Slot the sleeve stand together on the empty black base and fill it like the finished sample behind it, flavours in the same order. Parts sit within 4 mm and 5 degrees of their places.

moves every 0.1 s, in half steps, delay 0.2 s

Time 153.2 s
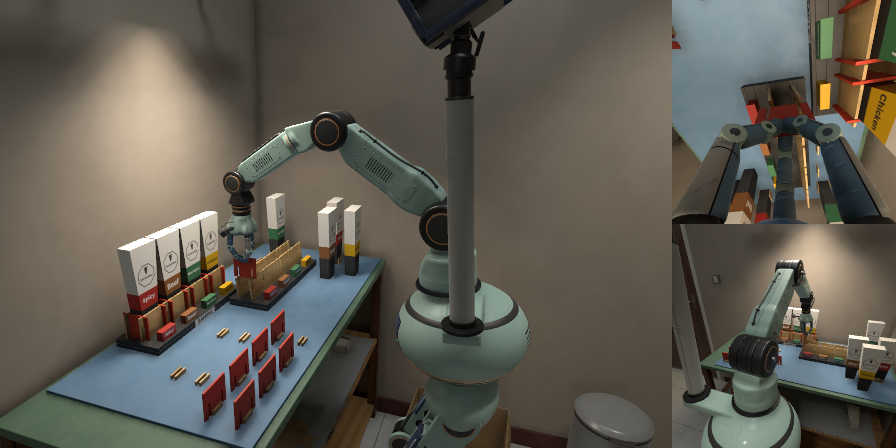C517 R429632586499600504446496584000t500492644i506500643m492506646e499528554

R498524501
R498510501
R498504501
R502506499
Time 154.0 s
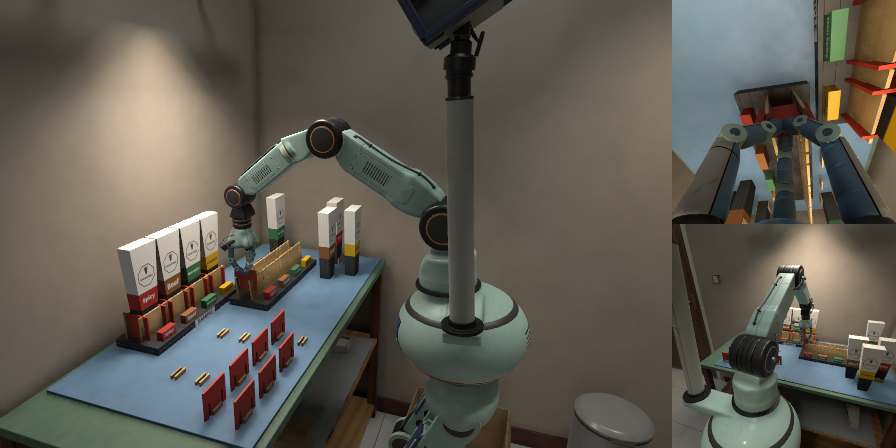C517 R429640586499600504446496584000t500492644i506500643m492506646e497531555

R503504498
R506510499
R506528499
R502544499
R500534500
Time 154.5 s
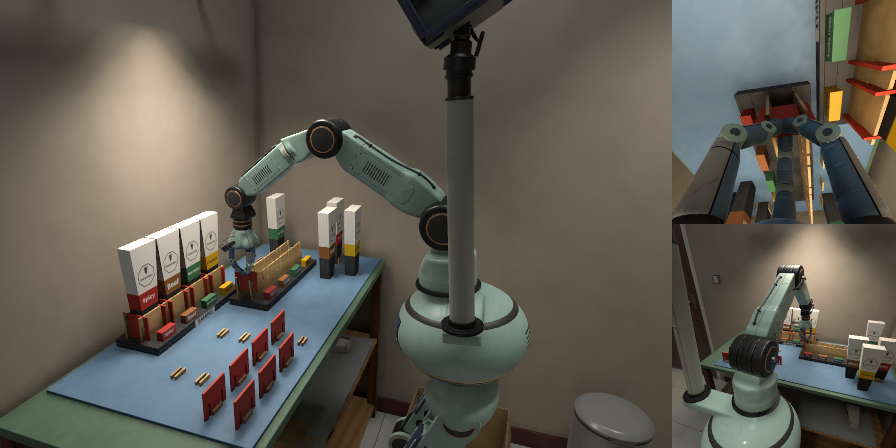C517 R430642586499600504446496584000t500492644i506500643m492506646e497532555

hold
hold
hold
hold
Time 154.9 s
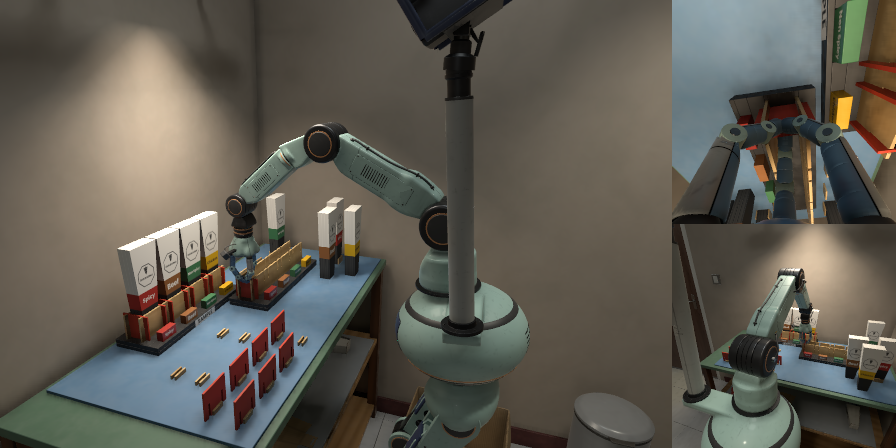C517 R430647586499600504446496584000t500492644i506500643m492506646e496534555

Rt500499500i496499499m512491491
Rt500493502i504502503m494504499
Rt500494502i505503504m494504500
Rt500495502i504505504m494504500
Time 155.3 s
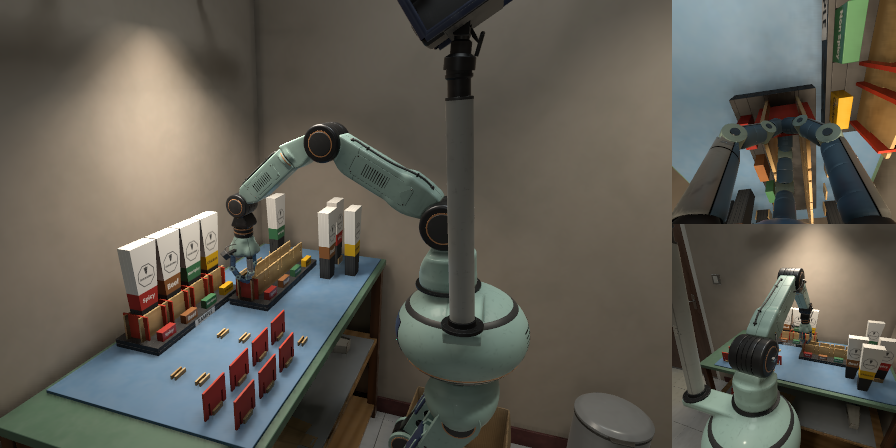C517 R430647586499600504446496584002t500490645i507499644m492506646e496534555

Rm493504499
Rt500495501i500505500m493504500
Rt500495502i498505499m495503501
Rt500495502i497505498
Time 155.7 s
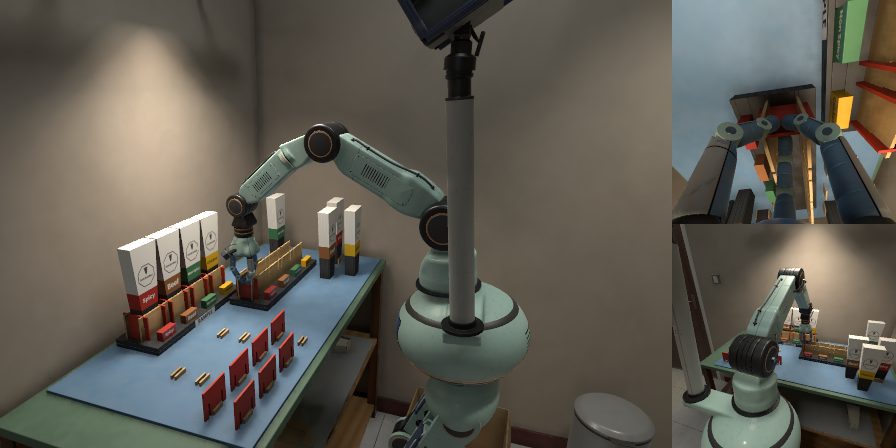C517 R430647586499600504446496584013t500486646i510501647m485511645e496534555

Ri497504498m500500501
Ri497504497
Rt500498500i498503499
Rt500500499i499503501
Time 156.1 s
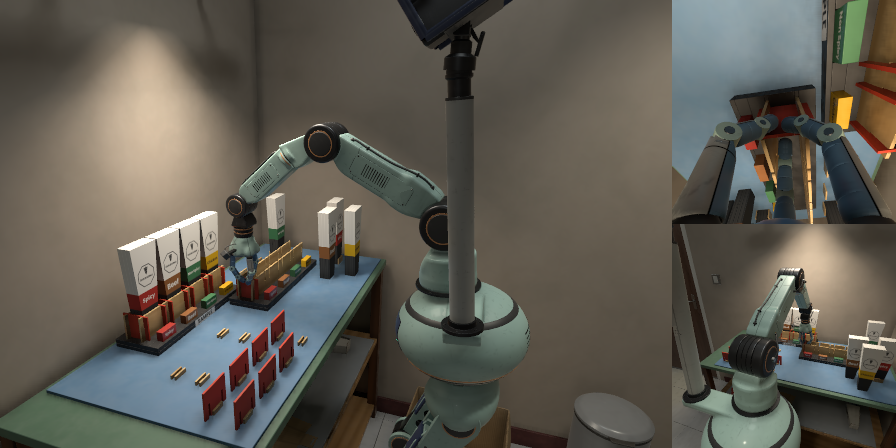C517 R430647586499600504446496584015t500483647i507501642m481513646e496534555

R501498502t500502499i498502502
R501484502t500503499i497500502
R499470503t500504500
R498476501t500501500i497499501
R500490500t500499501i499499500
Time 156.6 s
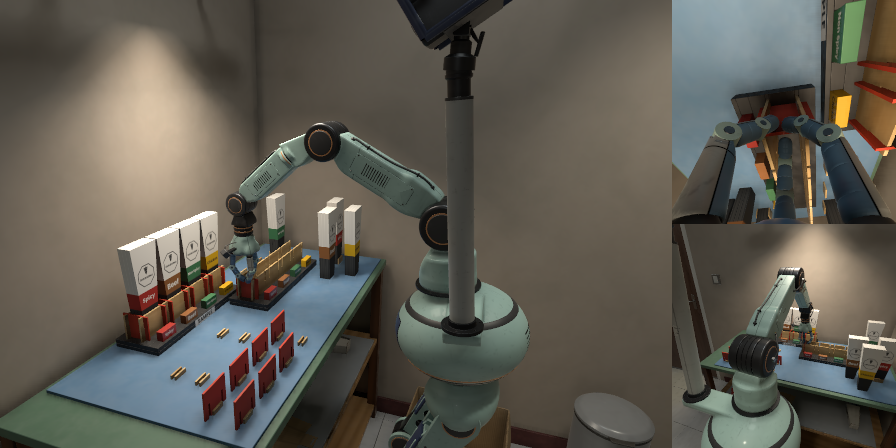C517 R430644586499600504446496584013t500486646i506501645m481513646e497532555

Ri501501500m499499500
Rt500499500i502502500
Ri502503501
Rt500494499i512509501m501499500
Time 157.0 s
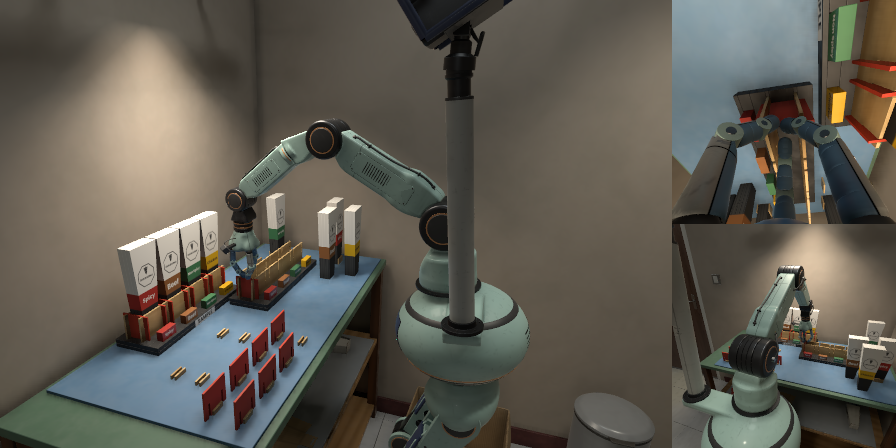C517 R430643586499600504446496584013t500485647i506501645m481512646e497532555

R500492500t500492500i513509501m499500500
R501484497500502500500
R503484494500512500500
R509490483500522500500
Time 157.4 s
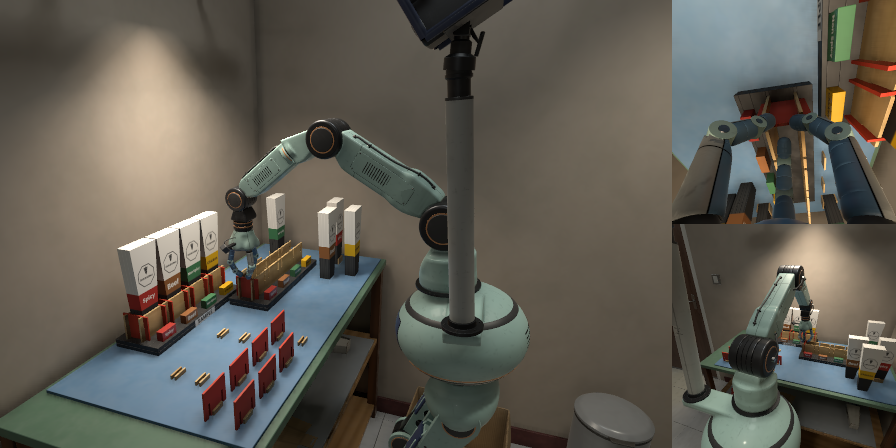C517 R430641586499600504447496585027t500478646i517510646m480512646e498531554

R521492463498538501500
R534492442499552503500
R546494423499560503500
R553498410498564501500
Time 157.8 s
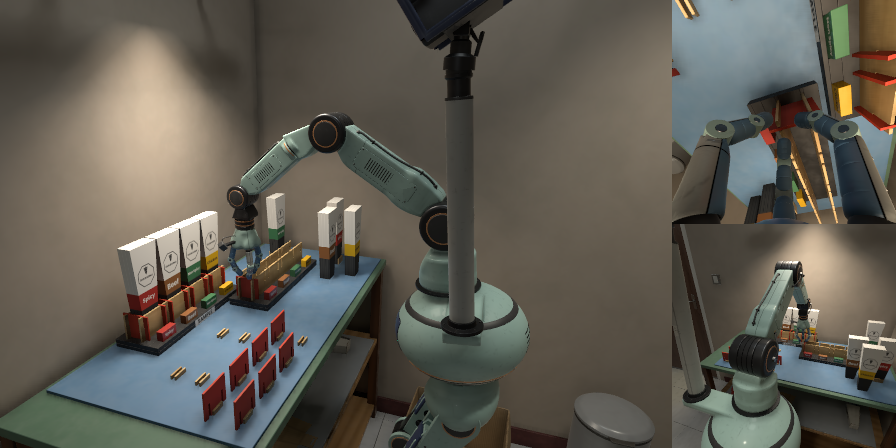C517 R434639578499600504471496596030t500477647i519511647m480512646e500525551

R557504406496566500500
R560508404496566500500
R562510403497566499500
R562512403497568499500
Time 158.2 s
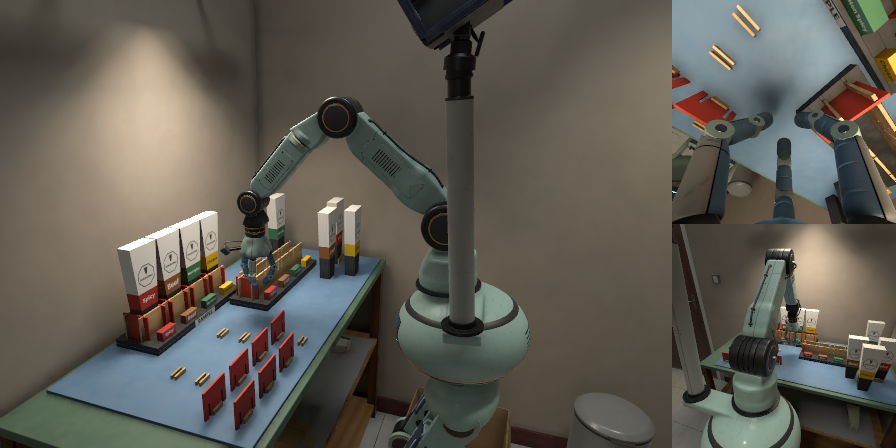C517 R446640558499600502519498598030t500477647i520511647m480512646e506515542

R556516413497566499500
R547516425497562499500
R532512447497550499500
R518508471497536499500
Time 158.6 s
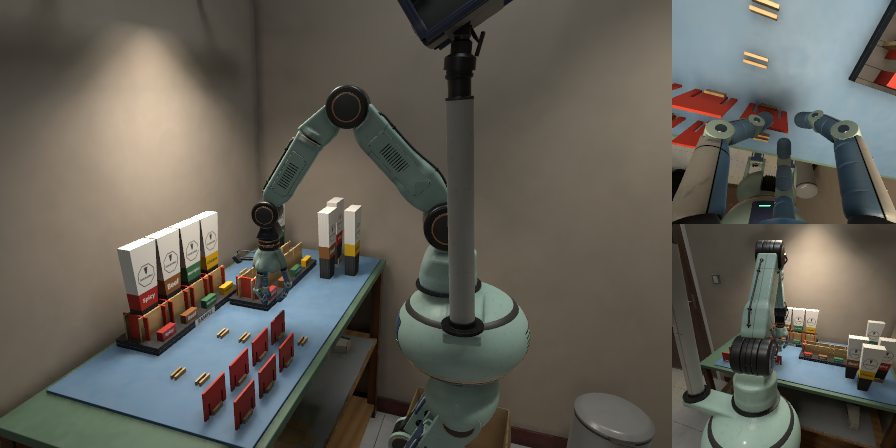C517 R458643539499600501563500578030t500477647i520511647m480512646e510510533

R509514488499520498500
R502518496500506500500
R498514501
R498504501
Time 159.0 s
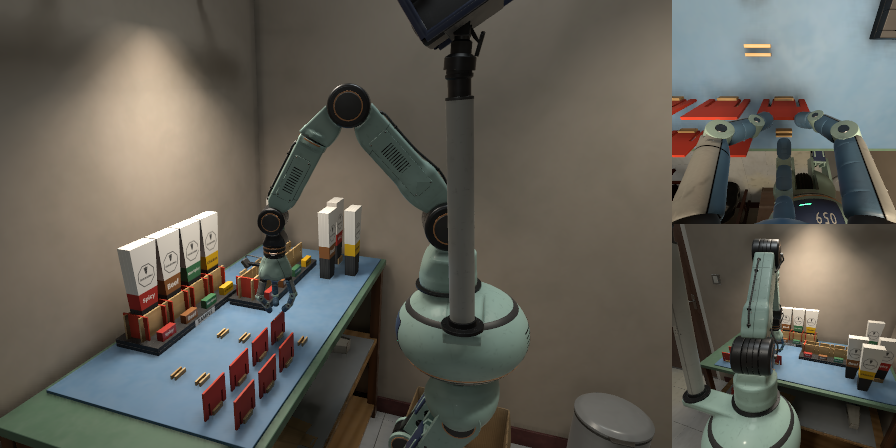C517 R461646535500600500575500566030t500477647i520511647m480512646e509510532

hold
hold
R500514500t500505500i496498500m504498500
R503528501
R503532501t500505500i496497500m504498500
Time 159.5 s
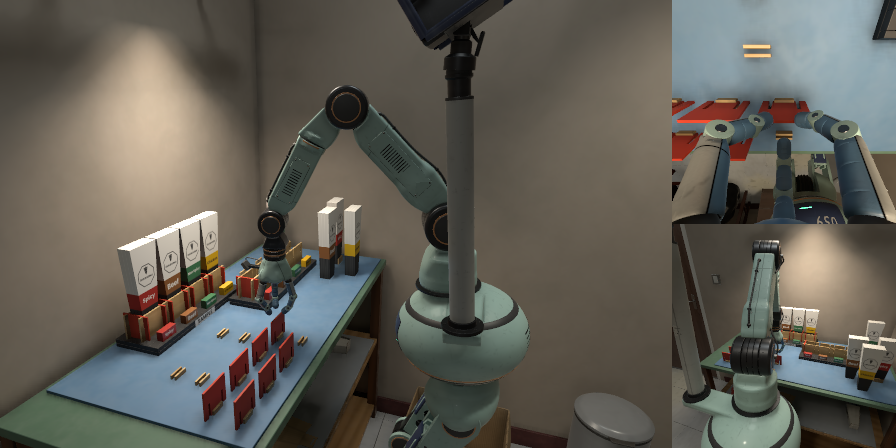C517 R460646535499600500575500566030t500477647i519511647m480512646e508511532

R500528500t500505500i496497500m504498500
R500516500t500505500i496497500m504498500
Rt500505500i495498500m504497500
R500500500t500505500i495498500m504497500
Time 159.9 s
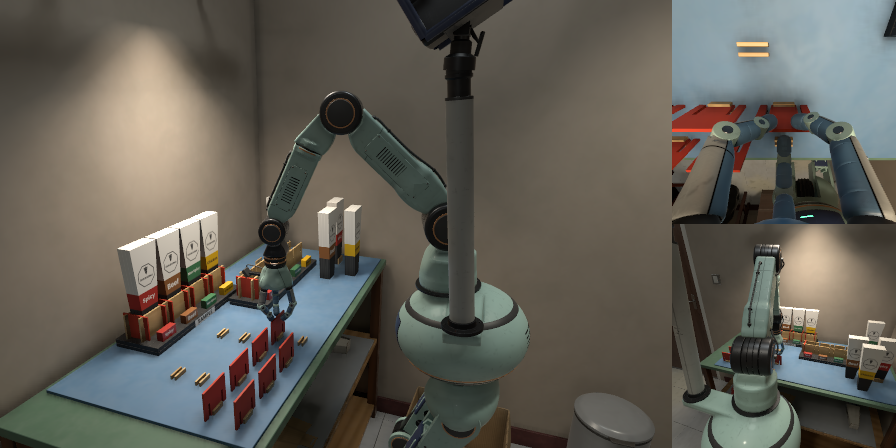C517 R461653535500600500575500566017t500484647i515508647m485509646e504515532

Rt500505500i495498500m504497500
Rt500505500i495497500m504498500
Rt500500499i495497500m500500499
Rt500499499i494497499m500500499
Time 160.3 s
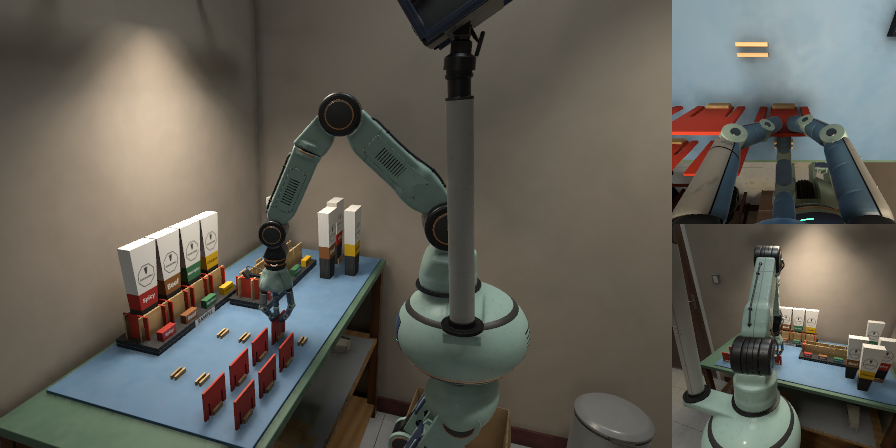C517 R461653535499600500575500566007t500490647i510506647m488507647e504514532

Rt500510495i489494493m513492493
R500496500t500519490i479488483m524486484
R500474500t500524485i473485475m531483476
R499452503500498500500
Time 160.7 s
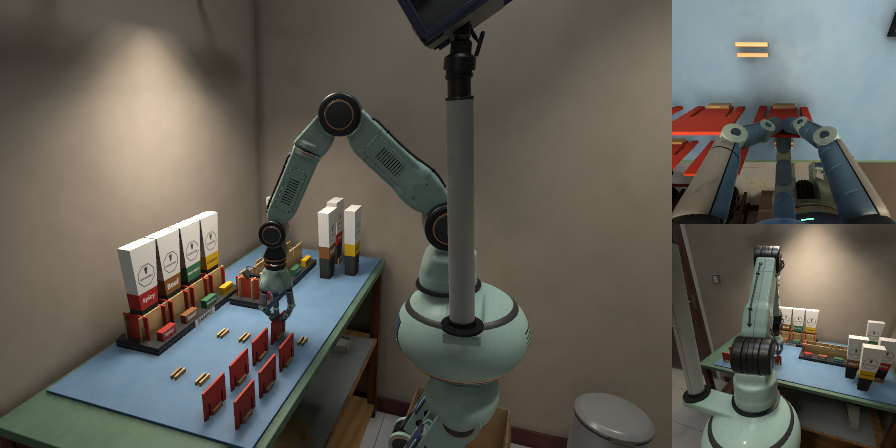C517 R461653535500600500575500566002t500492646i506503647m489506646e505514532

R494450515500484500500
R489458534500468500500
R477452561500450500500
R469442584499438498500
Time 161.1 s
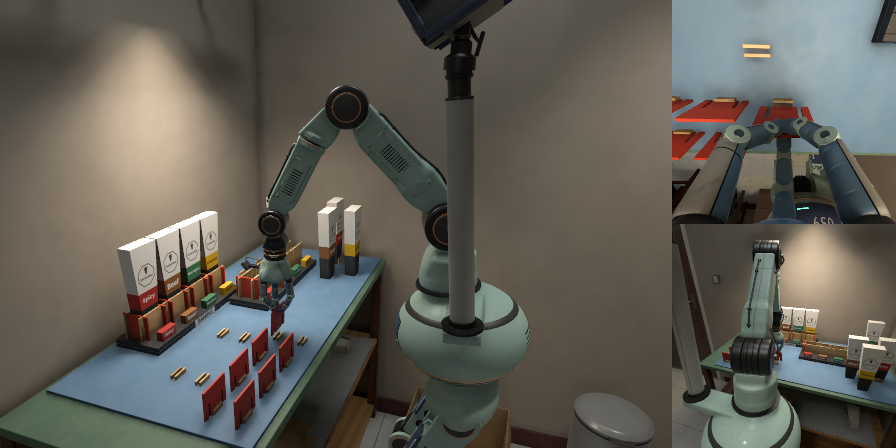C517 R460644537499600500569500572000t500494645i505503646m490506646e510509533

R462442600499432498500
R459446606500430500500
R455454611501432502500
R454462613501432502500
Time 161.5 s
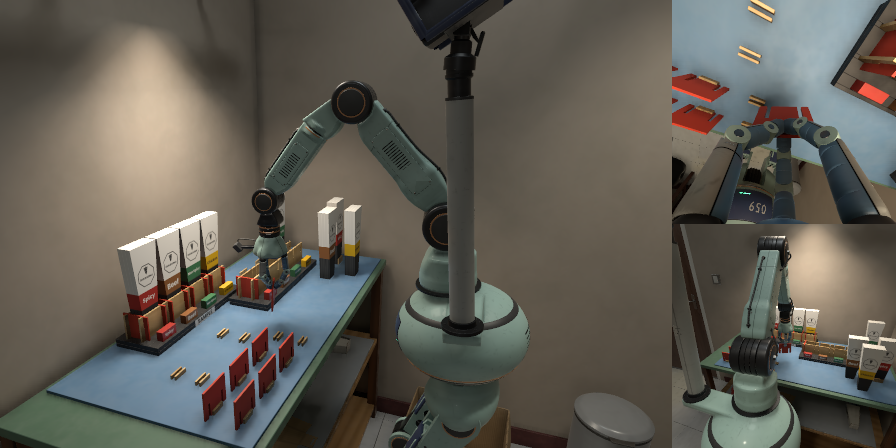C517 R453632556500600500530500595000t500494645i505503646m490506646e513508541

R455474615502432499500
R455482615502432499500
R456490612501432502500
R460496608501434502500
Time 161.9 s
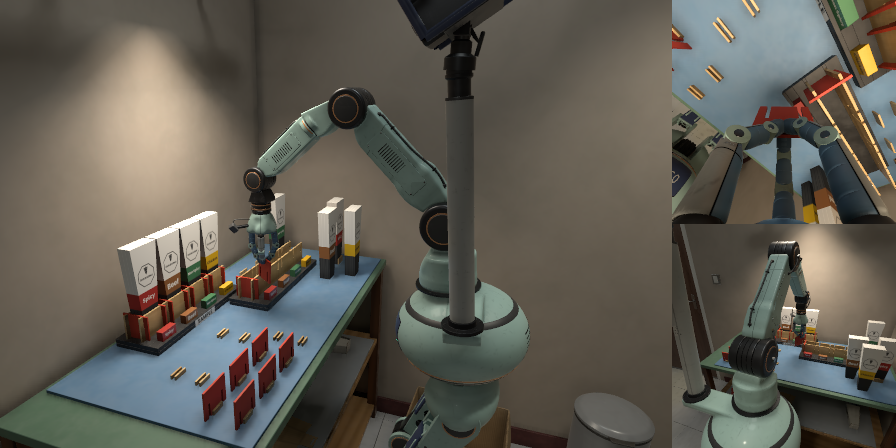C517 R444625581500600500480500598000t500494645i505502646m490506646e509515552

R469502584501442502500
R479506553501456502500
R489512525501476502500
R497518506
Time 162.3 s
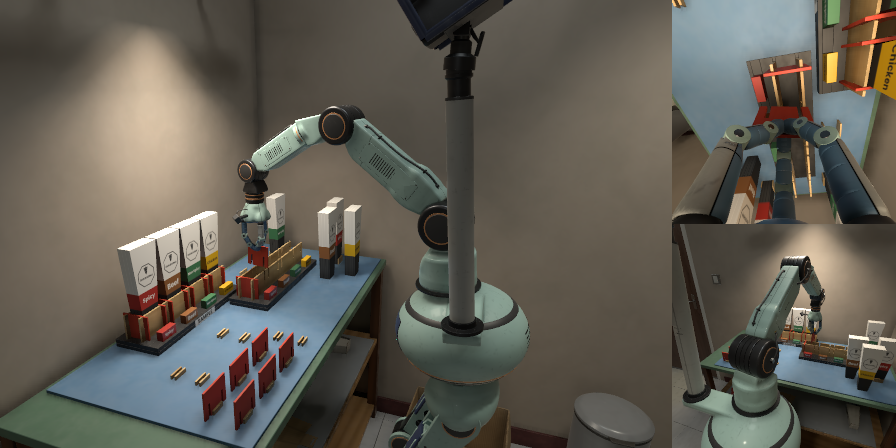C517 R436624601500600500439500580000t500494645i505503646m490506646e505526561

R500514500
R502504499502500499500
hold
hold
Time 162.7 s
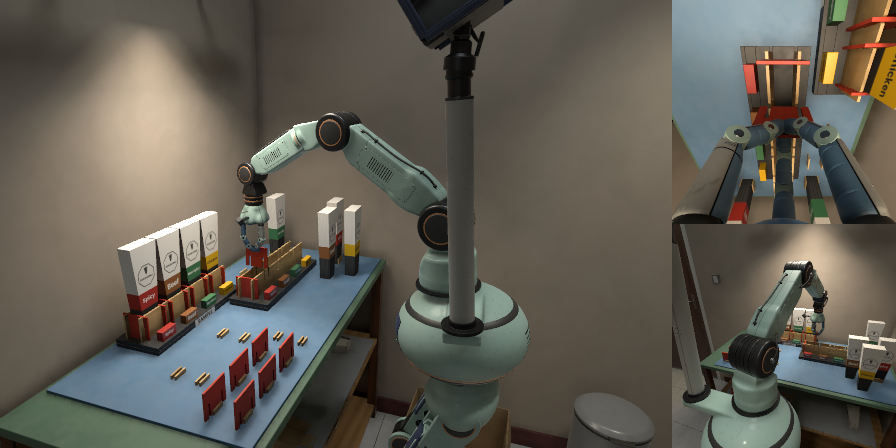C517 R435627603499600500434499575000t500494645i505503646m490506646e504527562

R498504497503500498500
R499508494507498496500
R500510496507498496500
R499512498
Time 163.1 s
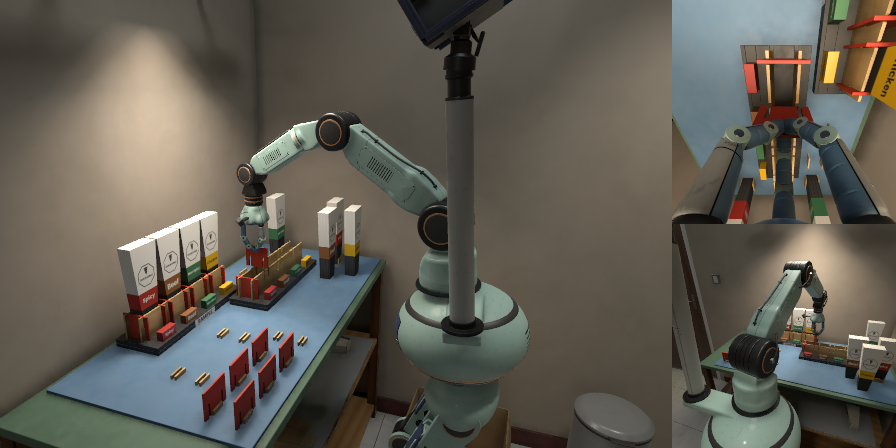C517 R435627603501600502434499575000t500494645i505503646m490506646e503527561

R500530500
R501546502
R500552500
R500548500
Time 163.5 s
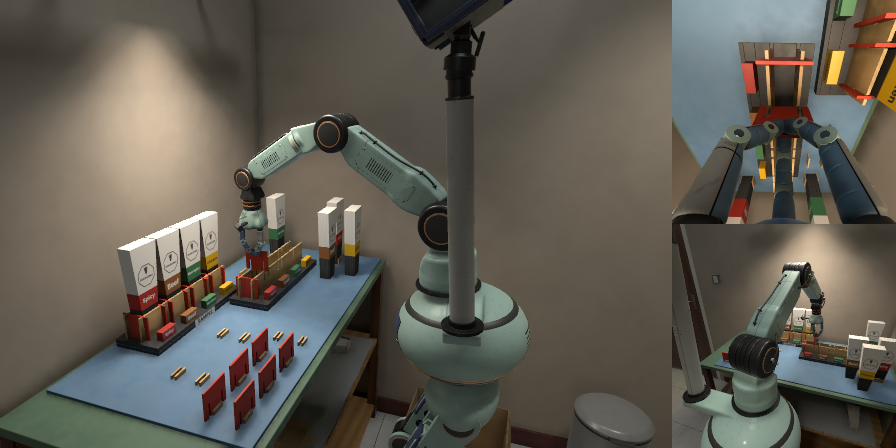C517 R435632602502600504434498575000t500494645i505502646m490506646e501530561

R502530499
hold
R500500500
hold
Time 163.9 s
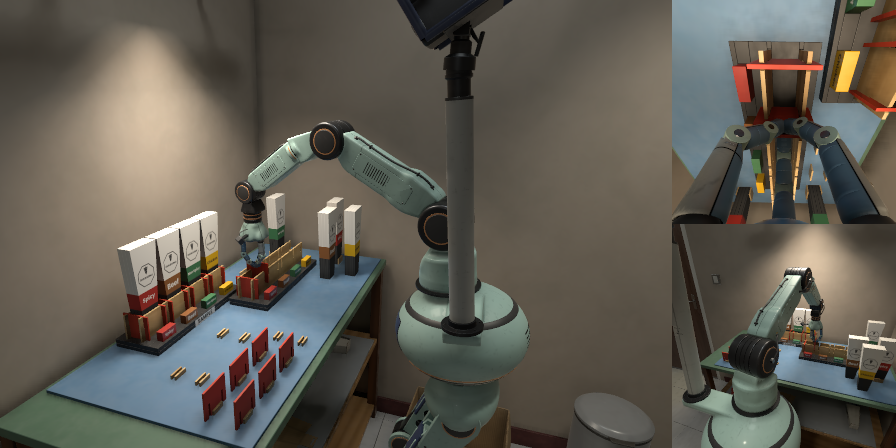C517 R436640602502600504434498575000t500494645i505503646m490506646e500533562

R500504500
R500526500
R500548500
R500538500
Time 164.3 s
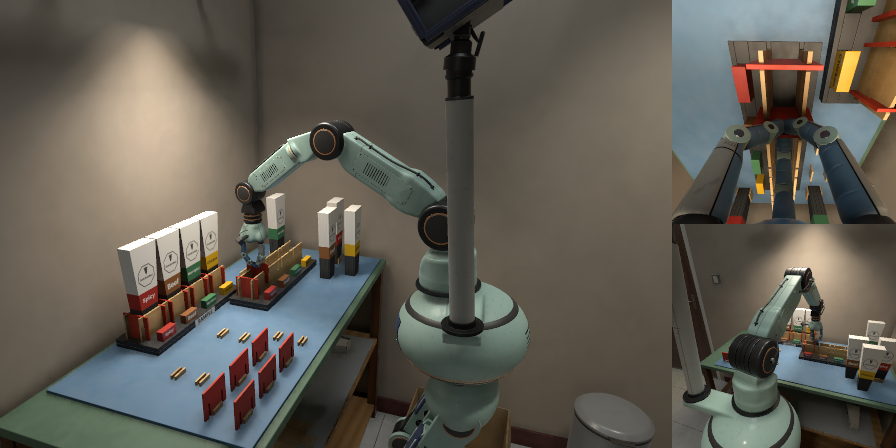C517 R436643602502600505434498575000t500494645i505503646m490506646e499534563

hold
hold
Rt500503498i492496495m514492491
Rt500495502i507504503m494504500
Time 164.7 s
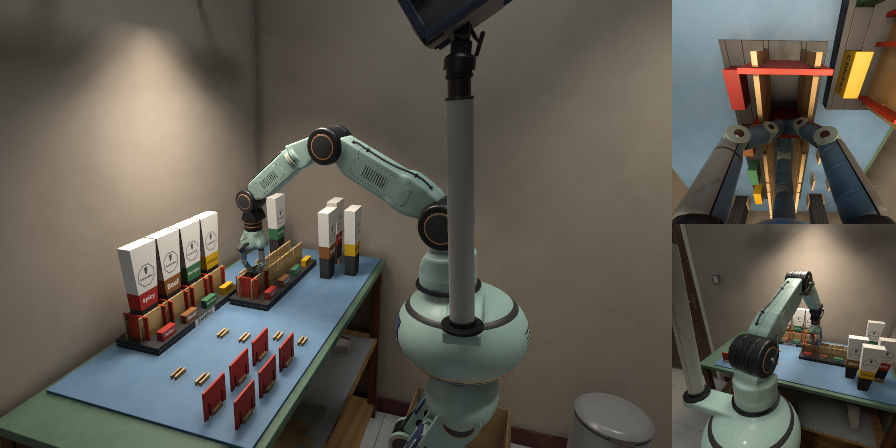C517 R436647602502600505434498575000t500494645i505502646m490506646e498537563

Rt500495501i510506503
Ri511507504m494504499
Rt500497501i510507504m493503499
Rt500495502m494503500
Rt500493503i508506504m497501501
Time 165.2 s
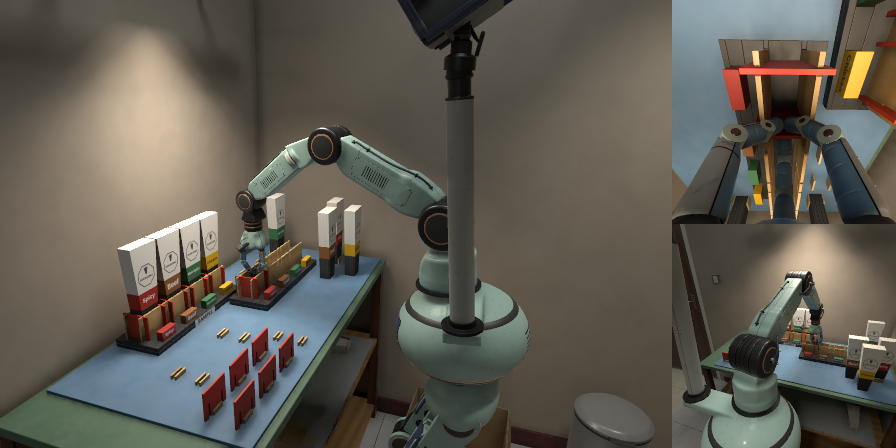C517 R436647602502600505434498575009t500491645i509504647m484510645e498537563

Rt500491503i506505503
Rt500490504i504505503
Rt500490503i502505501
Rt500491503i500505501
